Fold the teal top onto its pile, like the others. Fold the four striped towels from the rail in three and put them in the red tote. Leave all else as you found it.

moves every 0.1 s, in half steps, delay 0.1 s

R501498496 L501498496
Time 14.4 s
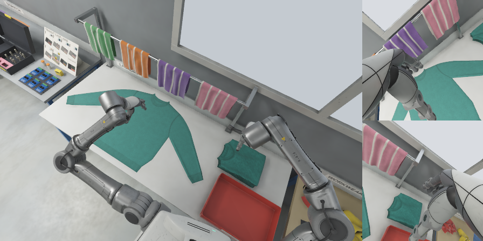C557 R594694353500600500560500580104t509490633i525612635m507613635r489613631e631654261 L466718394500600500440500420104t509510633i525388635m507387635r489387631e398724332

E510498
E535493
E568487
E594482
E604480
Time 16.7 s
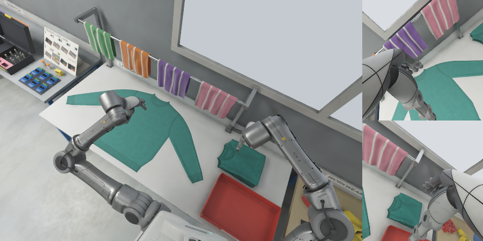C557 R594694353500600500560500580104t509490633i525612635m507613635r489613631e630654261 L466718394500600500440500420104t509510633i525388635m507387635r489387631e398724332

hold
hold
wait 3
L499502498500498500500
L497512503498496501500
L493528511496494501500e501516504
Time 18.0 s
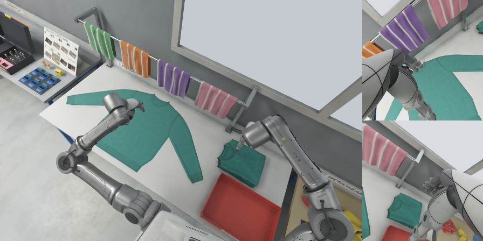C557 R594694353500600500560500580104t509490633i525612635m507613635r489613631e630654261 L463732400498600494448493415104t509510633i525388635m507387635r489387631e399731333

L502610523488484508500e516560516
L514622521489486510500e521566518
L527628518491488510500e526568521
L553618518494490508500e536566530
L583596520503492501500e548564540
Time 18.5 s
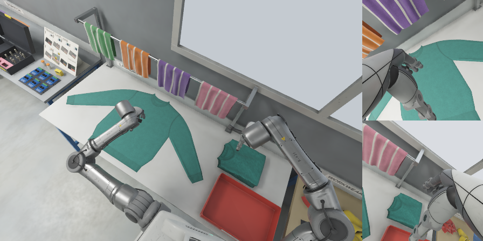C557 R594694353500600500560500580104t509490633i525612635m507613635r489613631e630654261 L465762406492598482462480410104t509510633i525388635m506387635r489387631e403747337

L614576522509496495500e557558548
L633564517513500494500e565554552
L646552511514504493500e570548554
L651542501516508490500e573540553
L654534491518510490500e575534550
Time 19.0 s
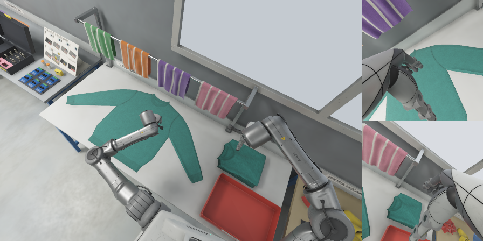C557 R595694353500600500560500580104t509490633i525612635m507613635r489613631e630654261 L495784412493599486464485408104t509510633i525388635m506387635r489387631e419761350

L652524481519512489500e576528548
L647514472517514488500e577520545
L640506464517516488500e571512541
L628502460517518488500e568506536
L614498456515518488500e562502531
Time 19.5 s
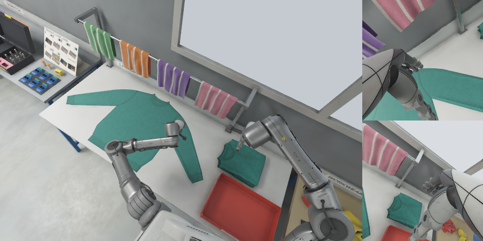C557 R594694353500600500560500580104t509490633i525612635m507613635r489613631e630654261 L534790408500600501453501412104t509510633i525388635m506387635r489387631e439767362

L599494457513516489500e559498528
L583494458512514492500e551494525
L566494464508512493500e541494520
L547494471506508494500e530496513
L531494479505506496500e520498508
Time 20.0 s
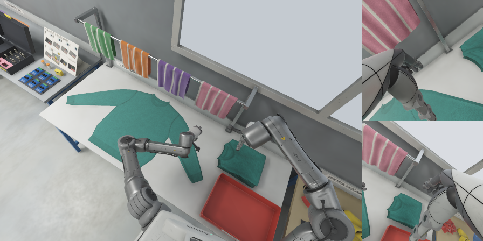C557 R594694353500600500560500580104t509490633i525612635m507613635r489613631e630654261 L559790398508599512442514419104t509510633i525388635m506387635r489387631e453766370

L515496488e510498505
hold
hold
hold
L501498496
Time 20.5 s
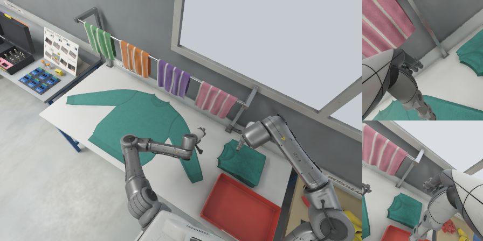C557 R594694353500600500560500580104t509490633i525612635m507613635r489613631e630654261 L563790396510599514441517421104t509510633i525388635m506387635r489387631e456765371

hold
R499502496501500504500
R490508501503500509500
R479518505505502521500
R463526511507502533500e523528511
R451532513508506548500e532536512
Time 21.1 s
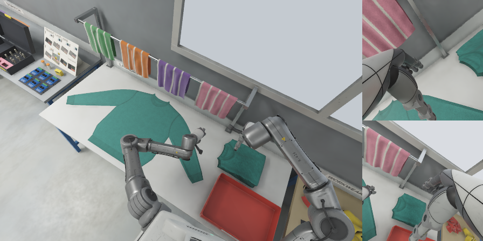C557 R592696354492600502560503580104t509490633i525612635m507613635r489613631e632656262 L563790396510599514441517421104t509510633i525388635m506387635r489387631e456765371

R439532515509510563500e541546513
R430528512508514578500e549560513
R426516511504520592500e555572511
R427498509500528604500e558582509
R439478506491534615500e563590506
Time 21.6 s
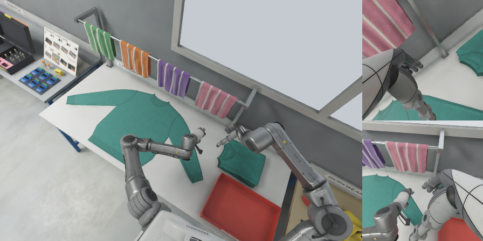C557 R572702359438578512558534574104t509490633i525612635m506613635r489613631e642668265 L563790396510599514441517421104t509510633i525388635m506387635r489387631e456765371

R458460506483540629500e566602500
R489444510472546639500e565610492
R527438516462550647500e563620487
R569440523451550652500e559624480
R611456527445550659500
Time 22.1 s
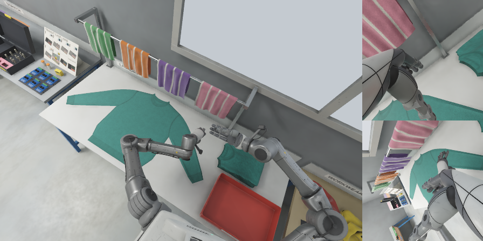C557 R563688364411483542505588546104t509490633i525612635m506613635r489613631e658692263 L563790396510599514441517421104t509510633i525388635m506387635r489387631e456765371

R650486528440550663500
R677522523438548663500
R693564513438548663500
R697606499440548663500e526632440
R688642481445552659500e518620437
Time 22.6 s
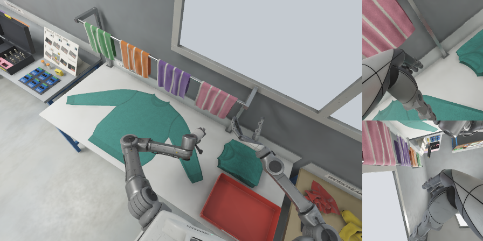C557 R607687373508454588410535527104t509490633i525612635m506613635r489613631e669721251 L563790396510599514441517421104t509510633i525388635m506387635r489387631e455765371

R669666462451554651500e511610433
R647684442456558640500e504600431
R620688424459562626500e499586430
R595688408462564615500e494576434
R571674399467564600500e491566437
